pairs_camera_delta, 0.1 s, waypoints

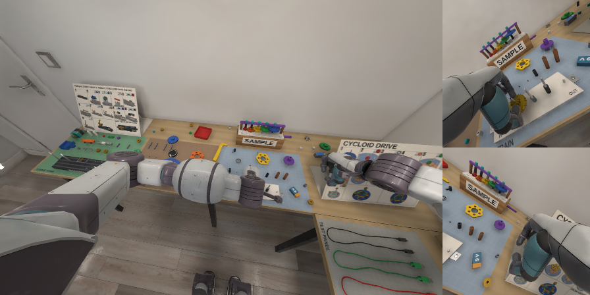R 445 121 632, 0 65 76, 15 -75 64, 10, tips 24 37 133, 26 80 135, 9 54 93. L 134 181 714, -1 60 80, -18 79 -59, 10, tips 24 -37 133, 26 -78 135, 9 -55 79. Base. Head 9 50. Camera 710, 0 -65 -76

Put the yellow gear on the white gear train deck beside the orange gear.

R: position x=+0 y=+0 z=+0 rotation rx=+0.0 ry=+0.2 rz=-0.2 thumb thumb_x=+0 thumb_y=-1 thumb_z=+0 index index_x=+0 index_y=+0 index_z=+0 middle middle_x=+0 middle_y=+0 middle_z=-1 | L: position x=+0 y=+8 z=+9 rotation rx=+0.0 ry=+1.3 rz=+1.5 grip=-10 thumb thumb_x=+1 thumb_y=-5 thumb_z=-2 index index_x=+0 index_y=+5 index_z=-2 middle middle_x=+0 middle_y=-1 middle_z=+1 | base forward=+0 left=+0 turn_left=+0.0
